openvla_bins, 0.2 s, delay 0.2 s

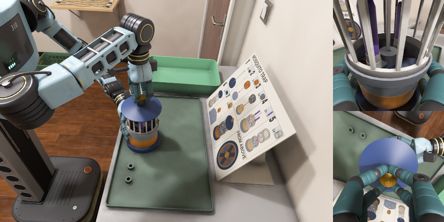R -82 -45 710, -4 73 68, -37 -64 67, 0, tips 19 -7 130, 19 6 130, -19 10 131, -19 -11 131. L -93 66 822, 55 71 -44, -82 36 -44, 106, tips 18 61 131, 19 -61 131, -19 -60 132, -19 59 132. Base. Camera 673, 4 -73 -68

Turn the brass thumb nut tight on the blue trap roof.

128 128 128 127 148 147 43 128 122 129 128 136 130 128 136 129 128 122 129 128 128 128 128 128 128 208 128 128 128 128 128 128 128 128 128 128 128 128 128 128 128
